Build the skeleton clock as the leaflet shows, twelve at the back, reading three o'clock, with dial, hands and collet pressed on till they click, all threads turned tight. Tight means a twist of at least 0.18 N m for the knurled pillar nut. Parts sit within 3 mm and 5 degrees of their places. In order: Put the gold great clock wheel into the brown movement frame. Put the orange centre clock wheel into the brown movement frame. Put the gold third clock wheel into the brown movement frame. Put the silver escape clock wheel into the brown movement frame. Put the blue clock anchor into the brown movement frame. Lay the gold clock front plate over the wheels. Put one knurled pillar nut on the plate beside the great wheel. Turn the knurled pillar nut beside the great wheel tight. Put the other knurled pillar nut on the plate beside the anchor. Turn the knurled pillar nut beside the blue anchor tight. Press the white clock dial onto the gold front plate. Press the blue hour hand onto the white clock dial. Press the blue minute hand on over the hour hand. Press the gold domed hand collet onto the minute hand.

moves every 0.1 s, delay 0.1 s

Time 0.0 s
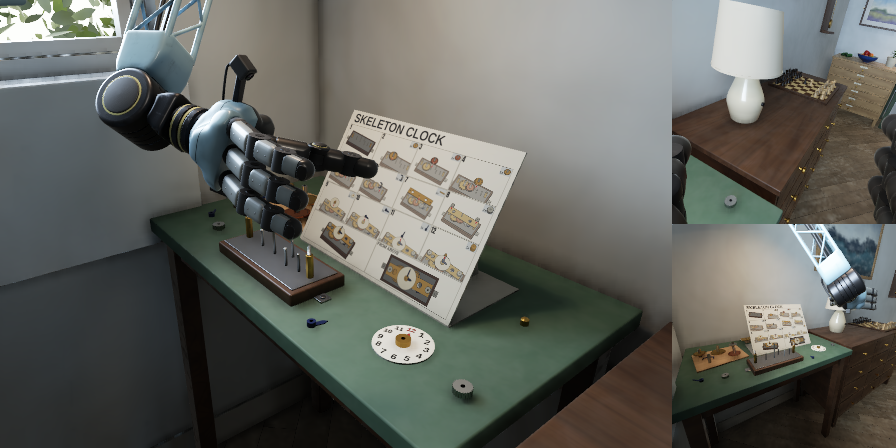C524 R497548388587519454456488411153t500408676i530590678m500590678r470590678e453439481

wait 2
R501500502 B498500500
R503500504 B495500500
R504500505 B493500500
R505500506 B492500500
R506500508 B490500500
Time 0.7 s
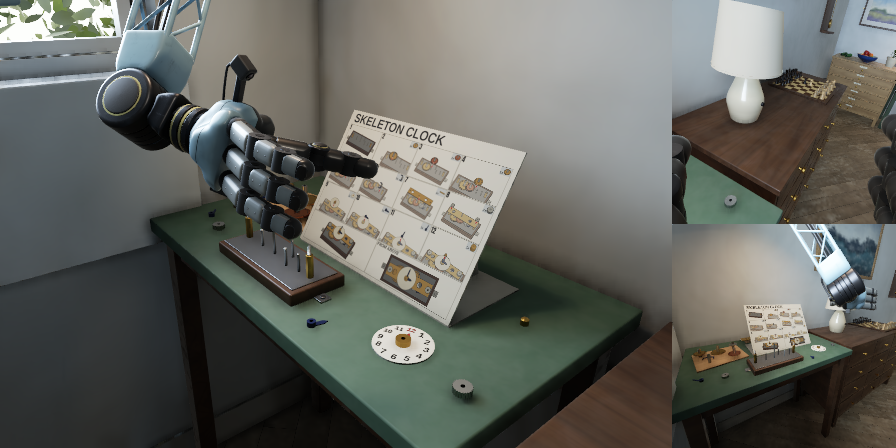C524 R497548387587519454456488411153t500408676i530590678m500590678r470590678e451437479

R507499510 B488500500
R508499510 B487500500
R509500511 B486500500
R509500512 B485500500
R509500512e500493498 B484500500
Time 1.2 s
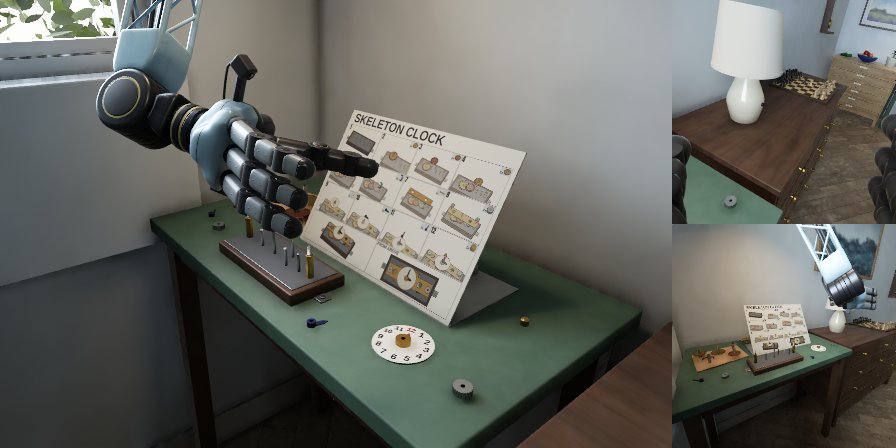C524 R498549388587519454456487411153t500408676i530590678m500590678r470590678e446433473

R509499512e501492497 B484500500
R510500513e500492498 B484500500
R509500513e499493499 B484500500
R508500512 B485500500
R508500510 B486500500
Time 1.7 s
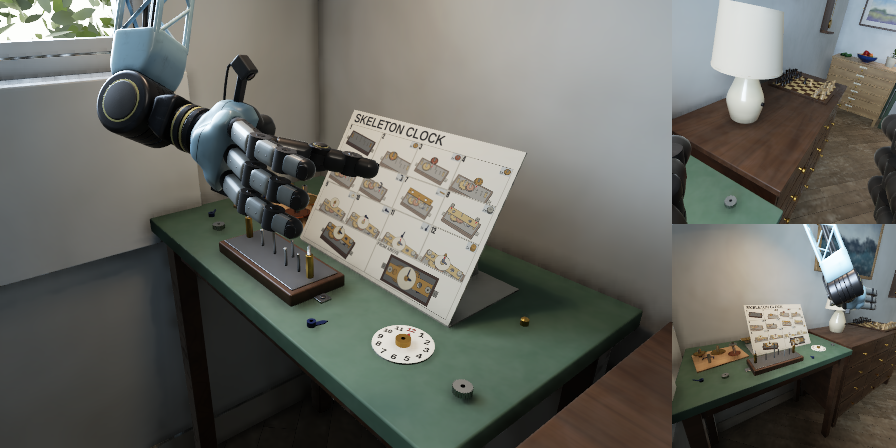C524 R497548388587519454456487411153t500408676i530590678m500590678r470590678e440429466

R508500509 B487500500
R507500509 B488500500
R506499508 B490500500
R504499506 B492500500
R503500505 B494500500
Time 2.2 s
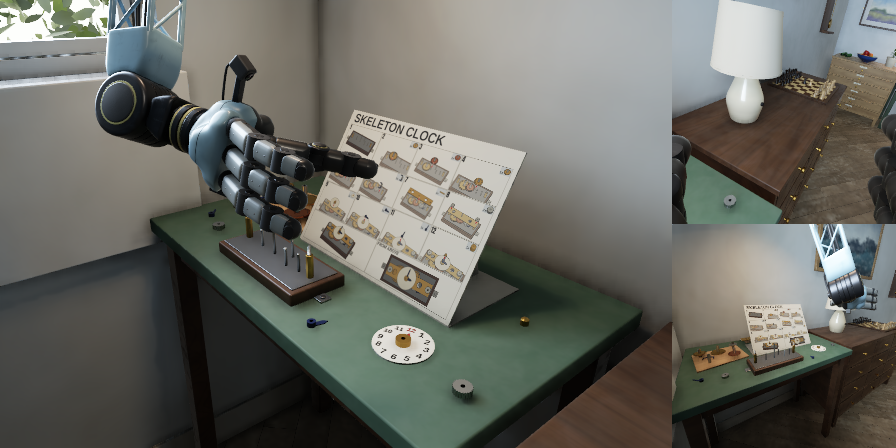C524 R497548387587519454456488411153t500408676i530590678m500590678r470590678e436427461

R502501503
R501500501 B499500500
R501500501
hold
hold
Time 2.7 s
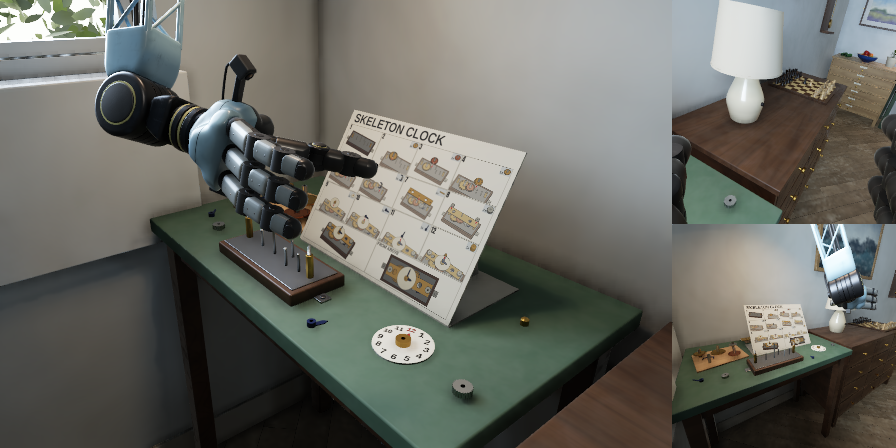C524 R497548388587519454456487411153t500408676i530590678m500590678r470590678e436427460

hold
Ri500505498r500505498
Ri500516492r500516492
Ri500522488r500522488
Ri500522486r500522486
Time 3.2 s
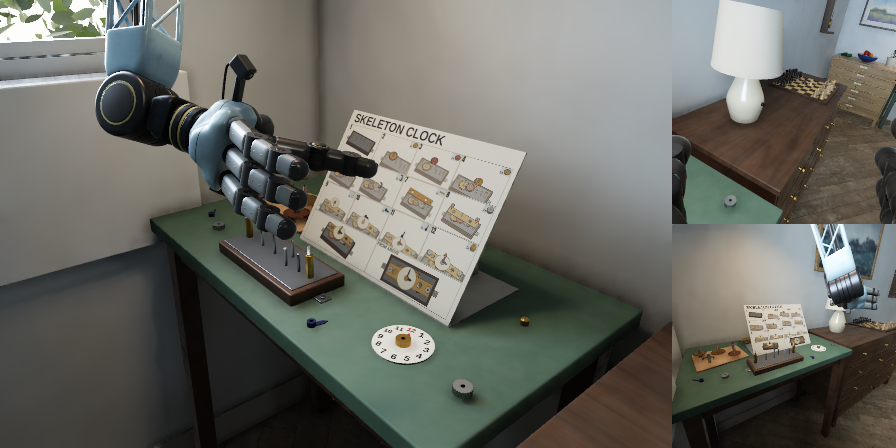C524 R497548388587519454456488411153t500408676i530604672m500590678r470604672e436427460

Ri500516489r500516489
Ri500512491r500512491
Ri500508494r500508494
Ri500505496r500505496
R500500501t500501500m500499500
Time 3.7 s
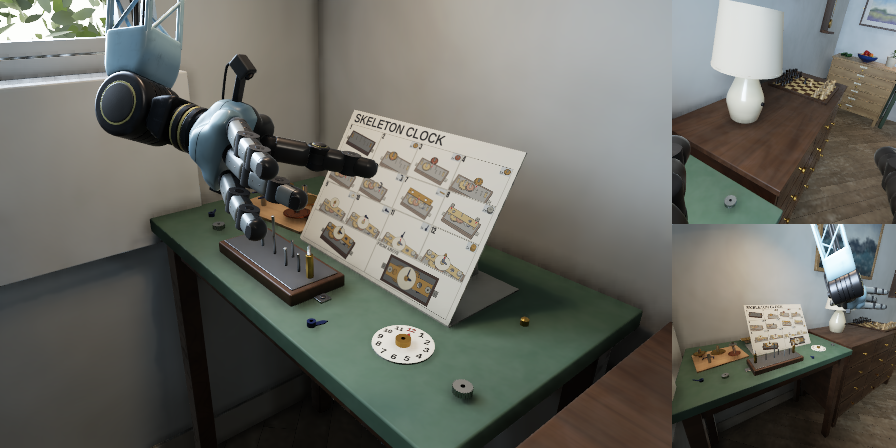C524 R497548388587519454456488411153t500407676i530624658m500590678r470624658e436427460

R495499512501499501500t500505500m500495500
R490498525502498502500t500508500m500492500
R484499536503497504500t500510500m500491500
R481502543503496505500t500510499m500491499e482480503
R479505547504495506500t500509499m500490499e481481503
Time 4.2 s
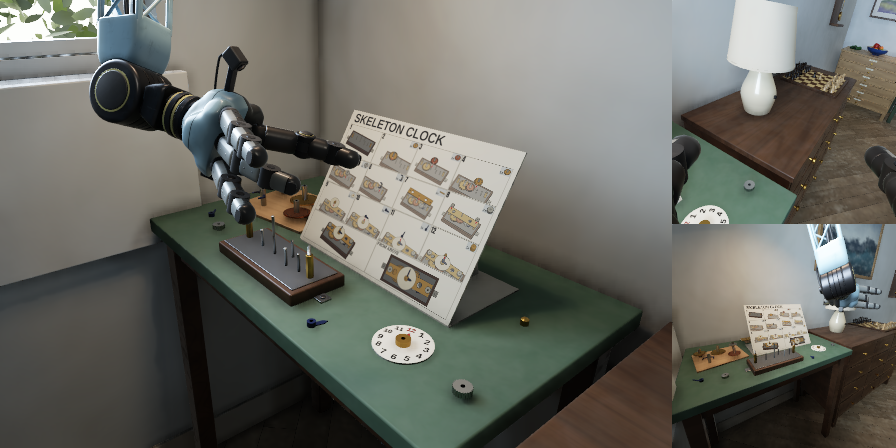C524 R491549402588525459461489409136t500419676i530624657m500578678r470624657e428420462

R480506548504494506500t500507500m500490500e481482503
R480507548504493507500t500506500m500490500e483483502
R481507547505493507500t500507500m500489500e486482500
R482506547505493508500t500507500m500489500
R483506549504493508500t500508500m500489500
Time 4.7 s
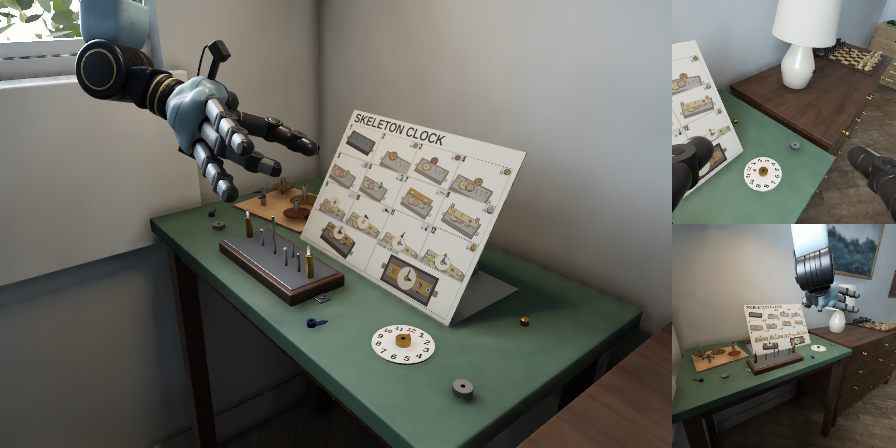C524 R480552428588539472473492404109t500429676i530624657m500562678r470624657e419410463

R483506549504493508500t500508499m500489500
R483506549504493509500t500508499m500489500e494484495
R484505549504493509500t500509500m500495500
R484505548503493509500t500509500m500495500
R483506549503492509500t500509500
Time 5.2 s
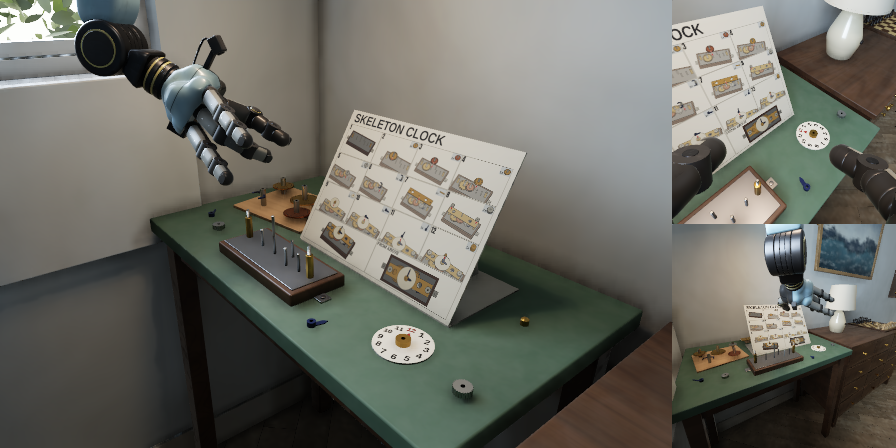C524 R471556455583553485486495401086t500441676i530624657m500549678r470624657e414403461

R482507548503492508500t500509500
R481508547503493508500t500499500m500496500e498495498
R480508547503493508500t500509500i500496503m500482498r500496503e499497499
R479509546502493508500t500502500i500500499m500500501r500500499e498500501
R478510545502494508500t500505500i500501499m500505500r500501499
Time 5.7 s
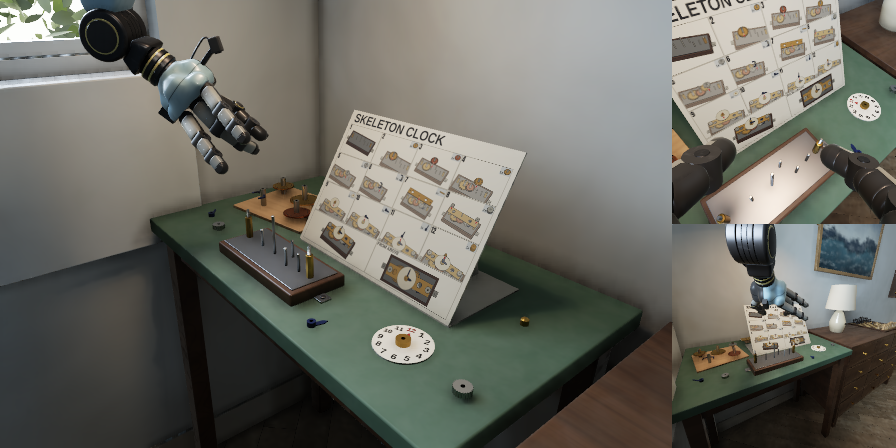C524 R460560481576565498499498400065t500450676i530622659m500538678r470622659e412401462

R479511541502495507500i500503498r500503498
R483509534501495505500
R489505519501497503500t500501500m500501500
R496502507
hold
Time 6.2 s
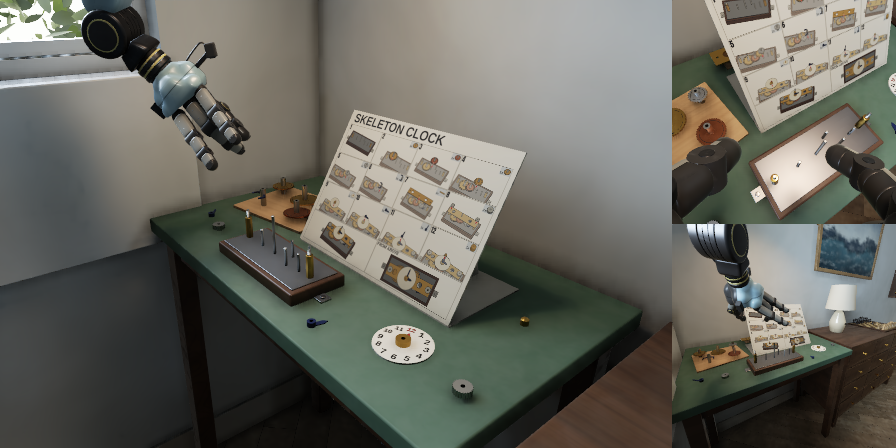C524 R452564496571571504505500400072t500451676i530625657m500547678r470625657e409404463

hold
R500500499
hold
hold
R500500499
hold
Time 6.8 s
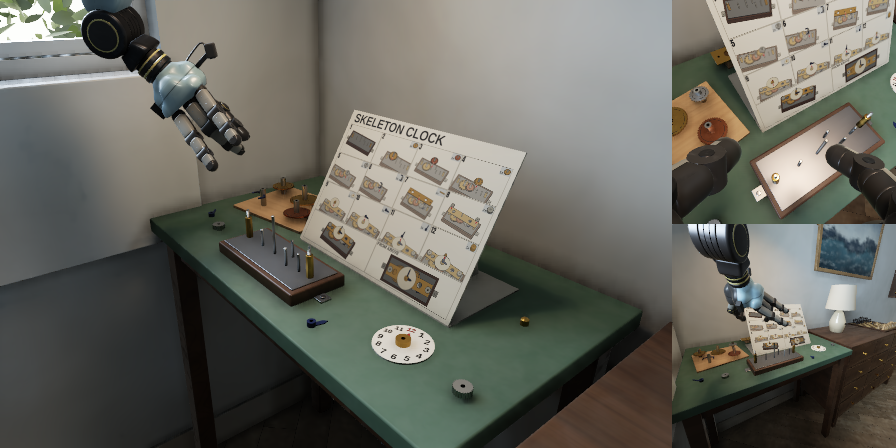C524 R452565496570571504506500400072t500451676i530625657m500547678r470625657e410404463

R500499499
hold
hold
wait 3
Re502501497
hold
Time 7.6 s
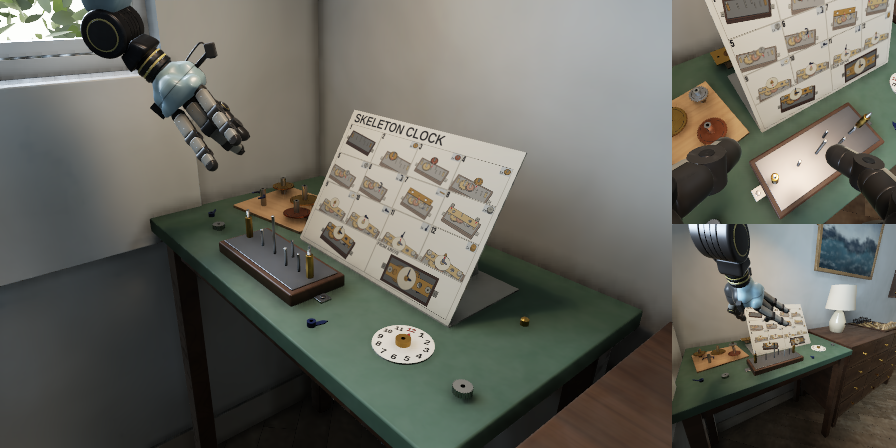C524 R452564495570571504506500400072t500451676i530625657m500547678r470625657e410404463

Re500501496
hold
Re499501496
Re499501495
Re499502495
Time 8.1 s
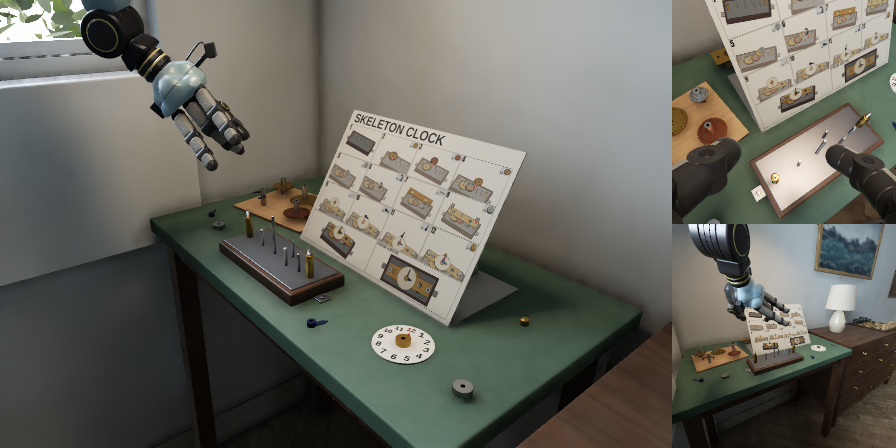C524 R452564495570571504506500400072t500451676i530625657m500547678r470625657e410404461

Re499501494
Re499501494
Re499502493
R500499500e498502492
R500499500e498502492
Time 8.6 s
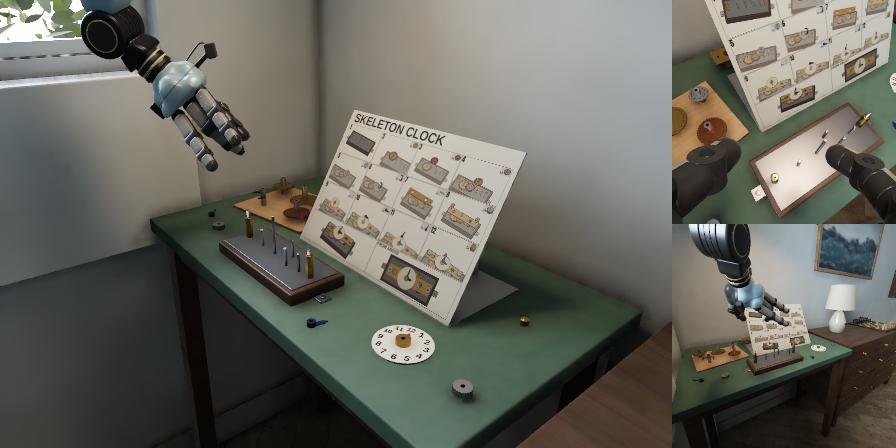C524 R452564495570571504506500400072t500451676i530625657m500547678r470625657e409405457

Re498502492
Re498503491
Re497504490
Re497504489
Re497504489
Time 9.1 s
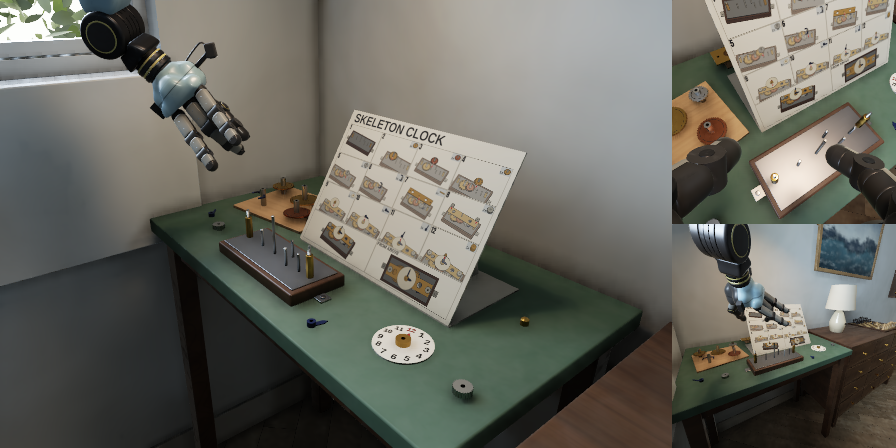C524 R452564495570571504506500400072t500451676i530625657m500547678r470625657e408407452

Re497504488
Re498505488
Re498505488
Re497505488
Re497506488
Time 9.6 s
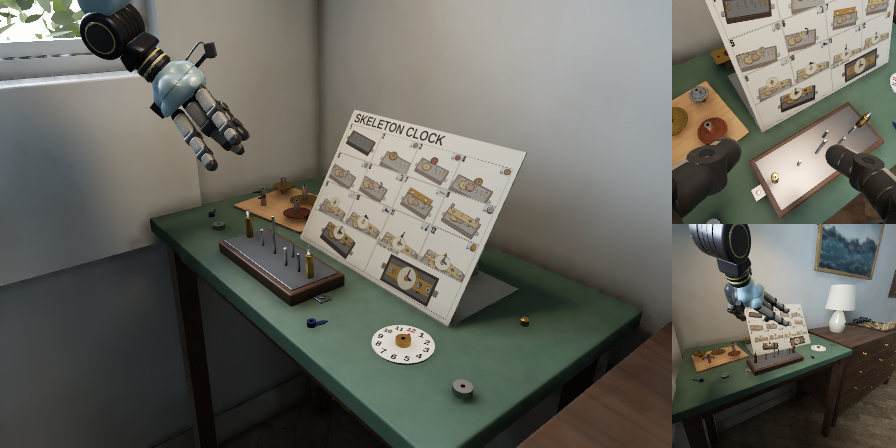C524 R452564496570571504506500400072t500451676i530625657m500547678r470625657e406409446

Re497506487
Re496506487
Re496507487
Re497507487
R500500499e497507487
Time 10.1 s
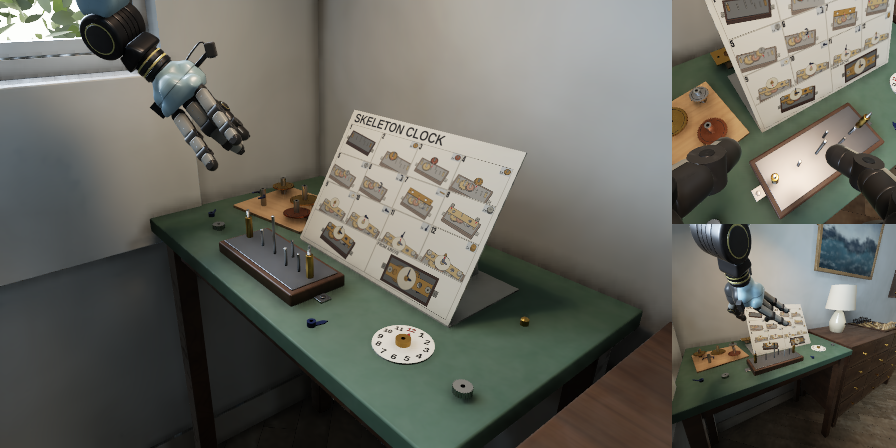C524 R452564496570571504506500400072t500451676i530625657m500547678r470625657e405413439

R500500499e497507487
Re496508487
Re496509487
Re496509486
Re497509486
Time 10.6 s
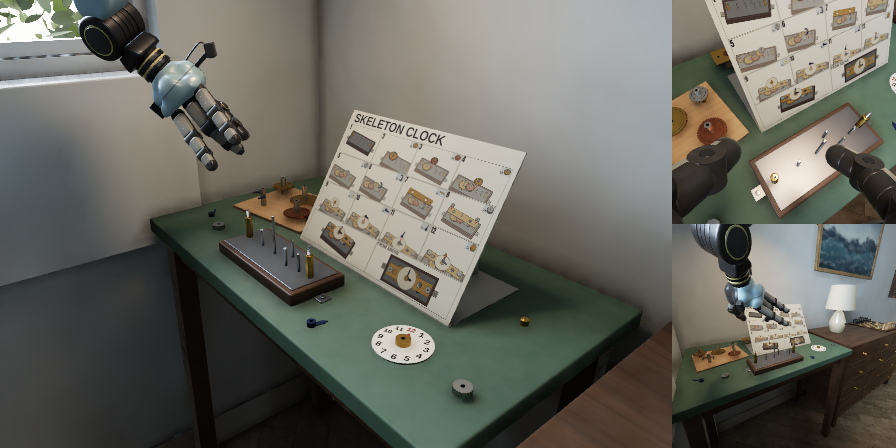C524 R452564495571571504506500400072t500451676i530625657m500547678r470625657e403417431

Re497509486
Re496510487
R500500500e496510487
Re496510487
Re496511487
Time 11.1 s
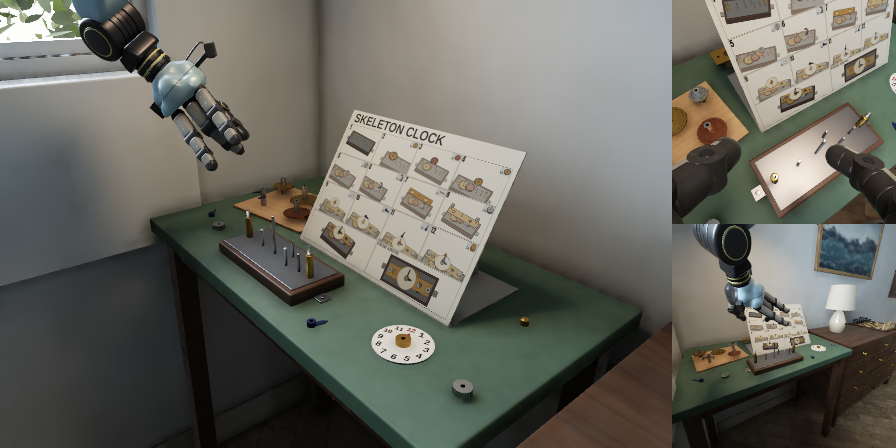C524 R452564495571571504506500400072t500451676i530625657m500547678r470625657e401422424

Re496511487
Re496511487
Re496512488
Re496512487
Re496513487
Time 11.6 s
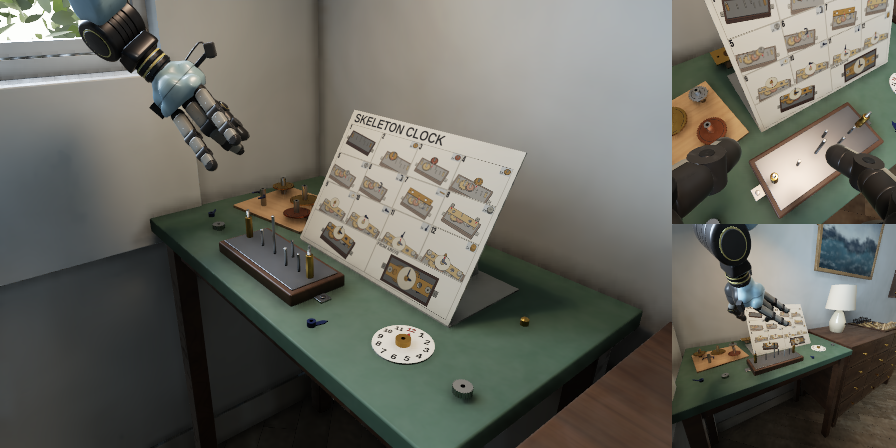C524 R452564496571571504506500400072t500451676i530625657m500547678r470625657e399428417

Re495513487
R500501500e495513488
Re496513489
Re497511490
Re497510491
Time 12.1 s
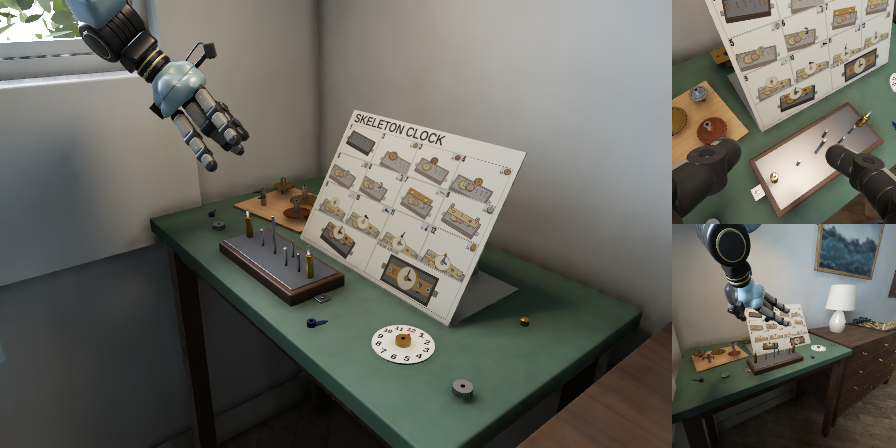C524 R452564496571571504506500400072t500451676i530625657m500547678r470625657e396434410

Re497509493
Re498508494
Re498507495
Re498507495
Re498506495
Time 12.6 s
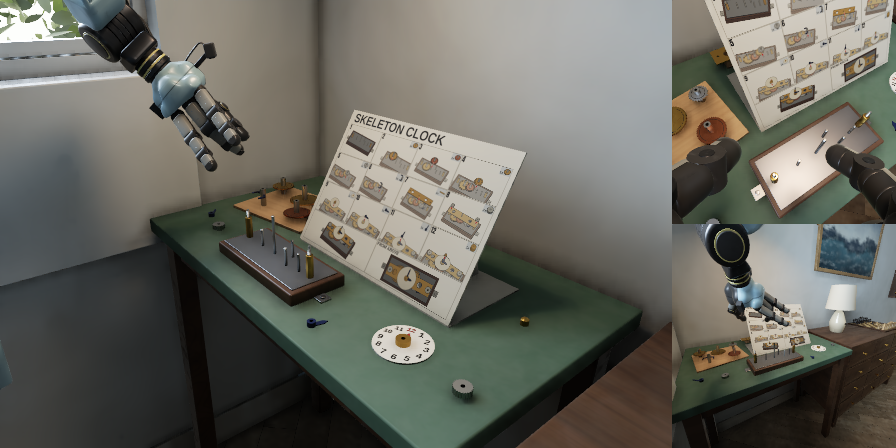C524 R452564496571571504506500400072t500451676i530625657m500547678r470625657e395438406

hold
Re499505497
R500501499
hold
hold
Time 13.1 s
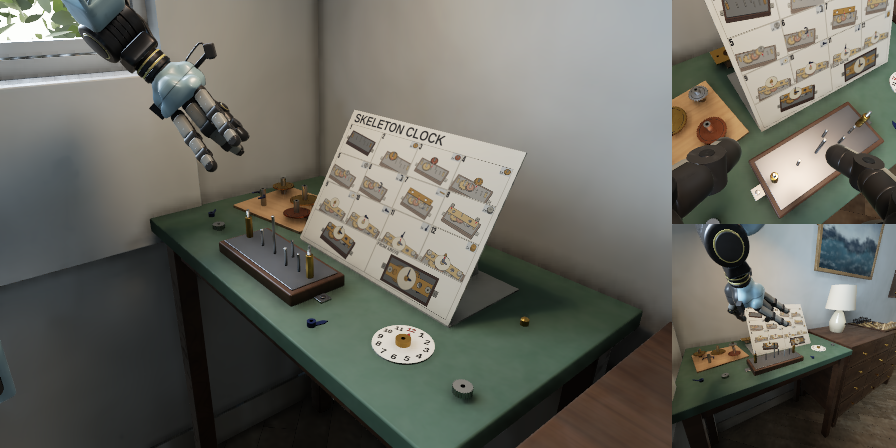C524 R452564495571571504506500400072t500451676i530625657m500547678r470625657e394440405

hold
hold
hold
R505499514t500502500m500498500
R509499528t500506500m500494500
R510504541499497500500t500509500m500491500
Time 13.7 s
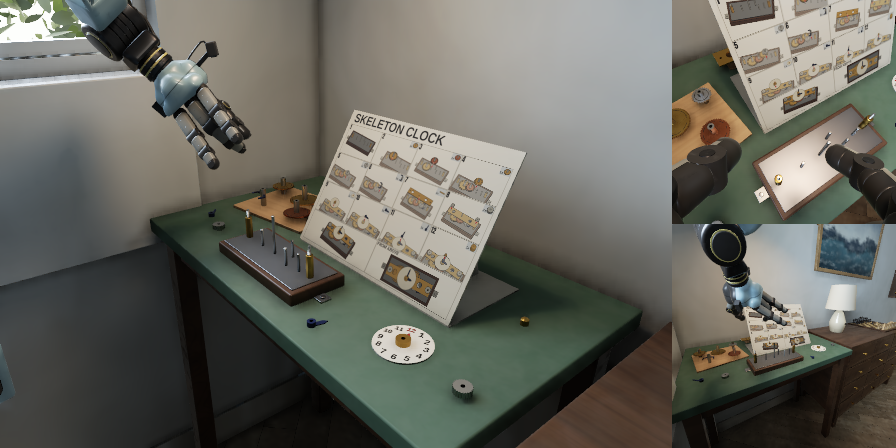C524 R454564501571571504506500400069t500453676i530625657m500545678r470625657e396442409

R507508547499493500500t500511500m500489500
R505513550500490499500t500512500m500489500
R504519550500488499500t500512500m500489500
R505524548500487499500t500501500m500499500
R508527546500486499500t500508498i500498502m500488497r500498502
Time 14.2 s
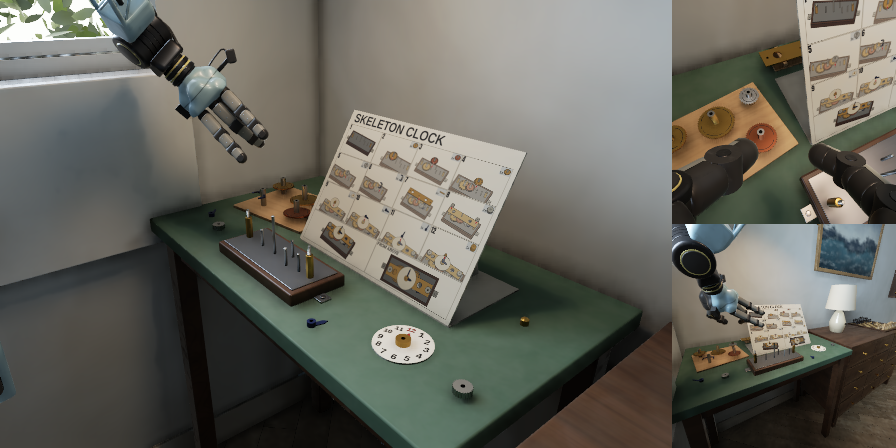C524 R457572527569571514523498403040t500467676i530625657m500530678r470625657e403453425

R512529543500485499500t500502500i500499500m500499500r500499500
R516531540501485499500t500505500m500496501
R520533537501485499500t500503500m500497500
R523535534501486499500t500514496i500501499m500479493r500501499e520529520
R527535530500486498500t500502500i500505495m500499500r500505495
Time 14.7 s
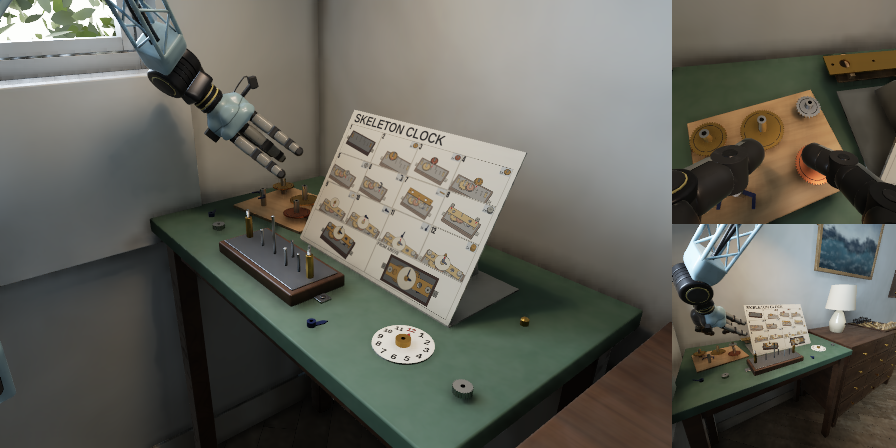C524 R466589549565570530546496411023t500474675i530619662m500520676r470619662e411468439

R529535526501487499500m500505502r500503497
R527531521501490499500r500503497
R522526515501492499500
R513515508r500504497
R505505502501498500500
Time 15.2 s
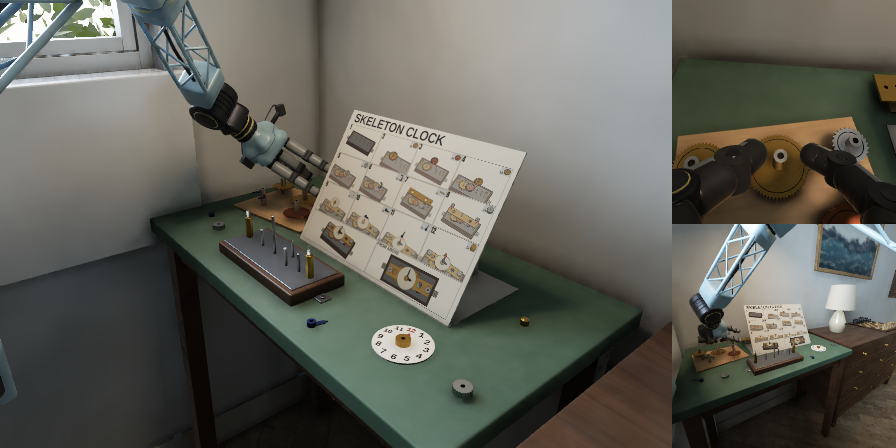C524 R479604559561569540559494420028t500474676i530619662m500524678r470617664e419480446

Rr500505496
Rr500505496
Rr500505496
hold
R500499500
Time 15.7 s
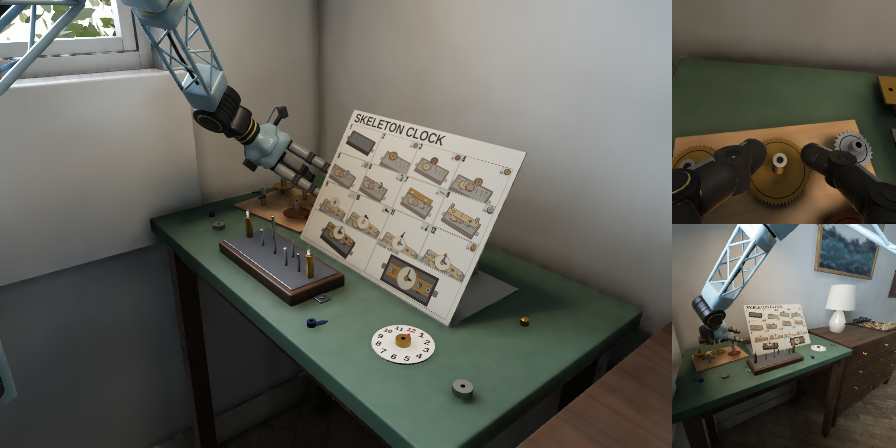C524 R479604559560568541560495420028t500474676i530619662m500524678r470624658e419480446

R500499501
hold
hold
hold
R500507500
R500514500
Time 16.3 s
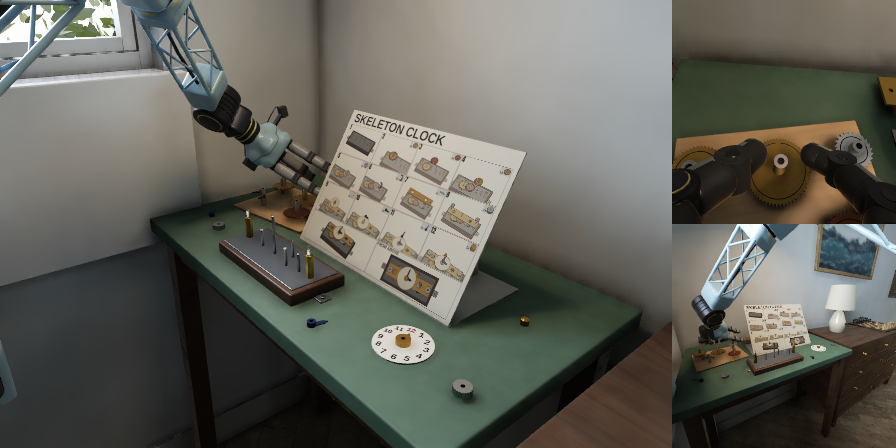C524 R479604560560568541560495420028t500474676i530619662m500524678r470625657e419481446

R500515500
R500511500
R500508500
R500508500
hold
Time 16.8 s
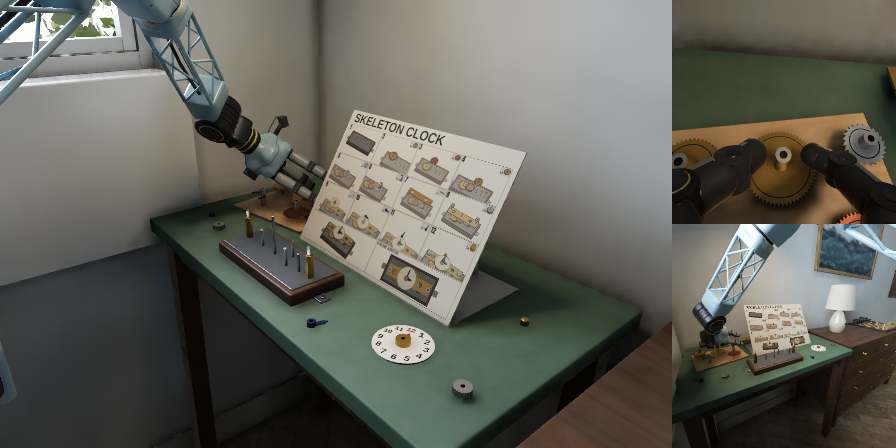C524 R479610560560568541560495420028t500473676i530619662m500524678r470625657e420484449

R500501499
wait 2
Rt500501500m500499500
R500500500t500504500m500496500
hold
Rt500504500m500496500
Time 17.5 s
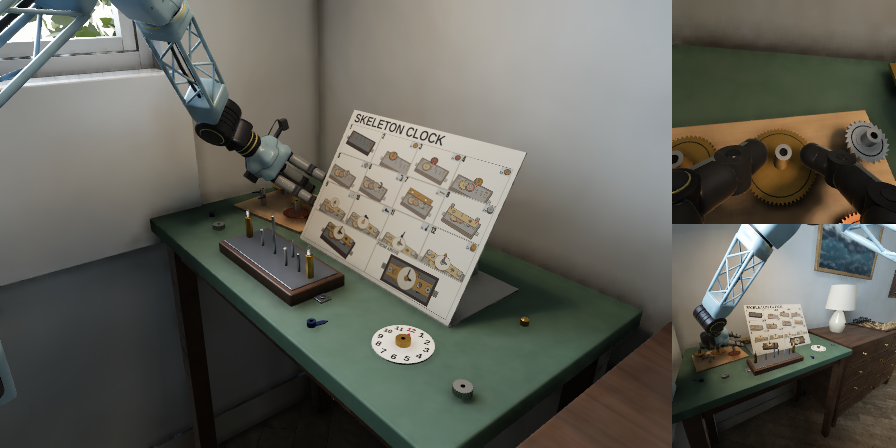C524 R479611560560568541560495420024t500475676i530619662m500522678r470625657e420484449

R500500500t500504500m500496500
Rt500504500m500496500e504500498
Rt500504500m500496500
Rt500504500m500496500
Rt500504500m500496500
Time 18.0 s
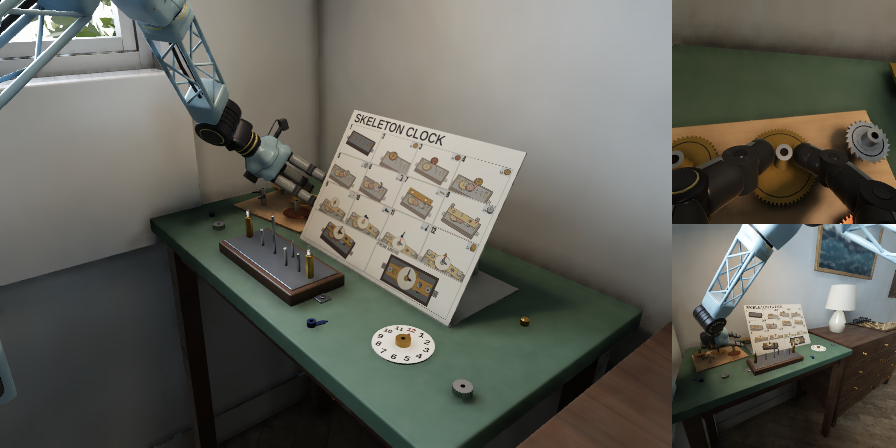C524 R479611560560568541560495420013t500481676i530619662m500517678r470625657e421484449

Rt500499500m500499500
Rt500504498i500504496m500493497r500497502
Rt500508497i500501500m500486494r500493506
Rt500511496i500496503m500483493r500493506
R500497500i500494505r500492506
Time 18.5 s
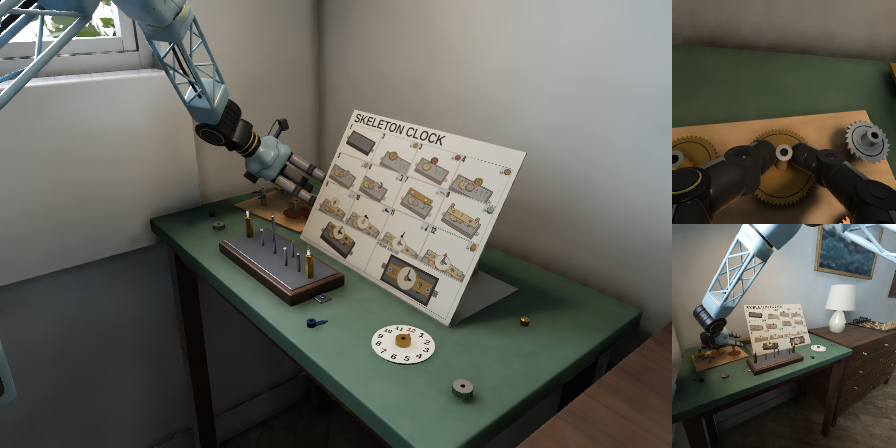C524 R479611560560568541560495420009t500482675i530618662m500514677r470620661e421484449

R500494500t500510496i500492506r500492506
R500493500t500510496i500492505m500484493r500492506
R500493500i500494504r500492505
R500493500i500494504r500492505
R500492499i500493504r500492505
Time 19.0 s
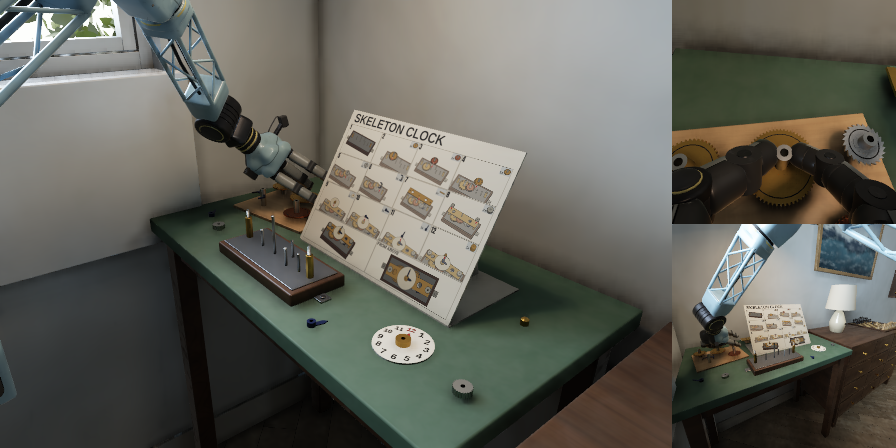C524 R479609560560568541560495420008t500483675i530608670m500514677r470608670e420483447

R500492499i500496502r500492505
R500490500
R500487500i500497501r500497501
R500484500
R500489500i500495502r500499500
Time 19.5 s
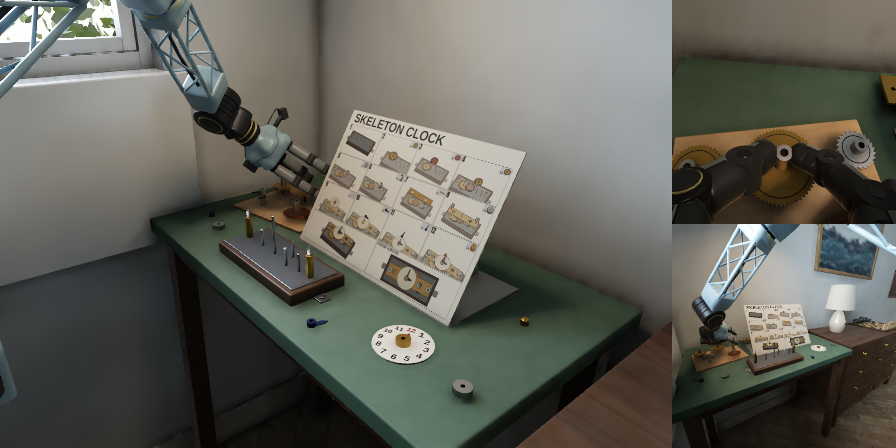C524 R479603560560568541560495420008t500483675i530601674m500514677r470599675e420479445

Ri500495502r500497501
hold
hold
R491491498
R481483495
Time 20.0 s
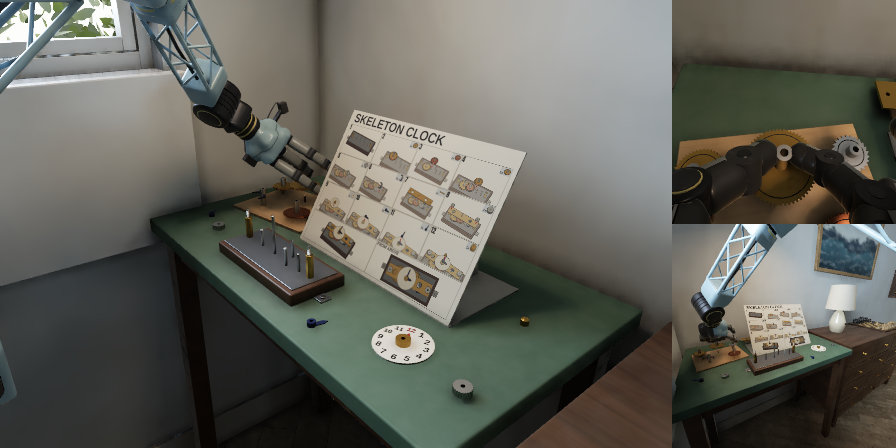C524 R479601560560568541560495420008t500483675i530595676m500514677r470596676e419478444

R473476485500505500500
R472477475500511500500
R472479470500515500500e481480489
R476482467500517500500
R480486466499518500500
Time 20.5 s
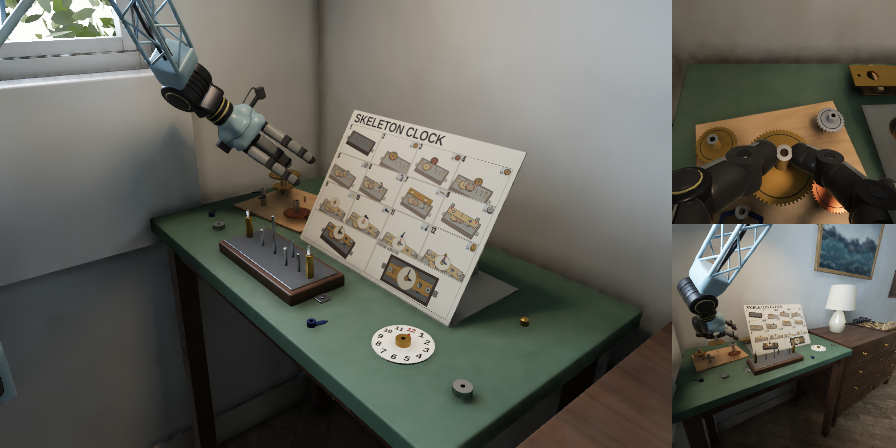C524 R465590548566568532546496411008t500483675i530595676m500514677r470596676e409467438

R483488465499518500500
R486490465499519500500
R489491466499519500500
R491493466499519500500
R493494466499518500500
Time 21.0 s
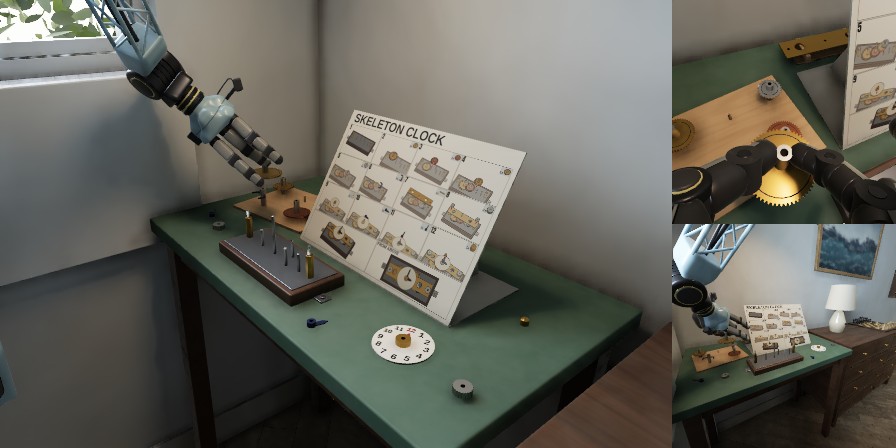C524 R457584529572568509516496401008t500483675i530595676m500514677r470596676e402461435

R495495465499518500500
R497497464499519500500
R500500464499519500500
R502501463499519500500
R505504462499519500500
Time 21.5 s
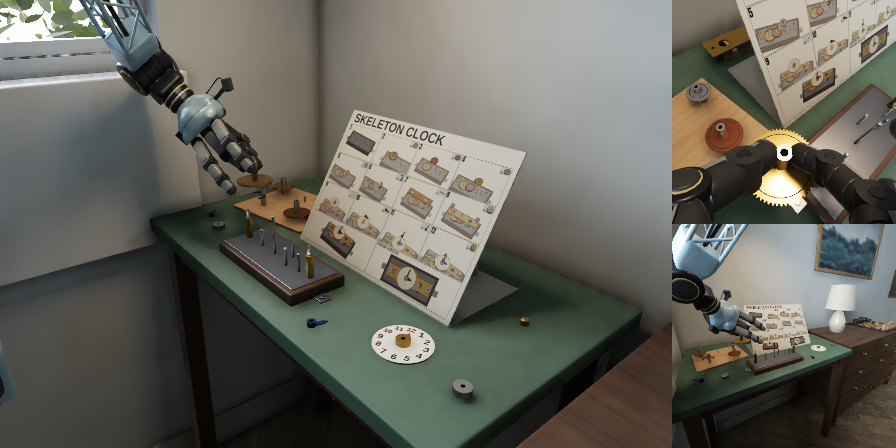C524 R455582510571568485483496402008t500483675i530595676m500514677r470596676e401459433

R507508462499519500500
R509515464499518500500
R511521467499517500500
R510525476499514500500
R507524486499511500500
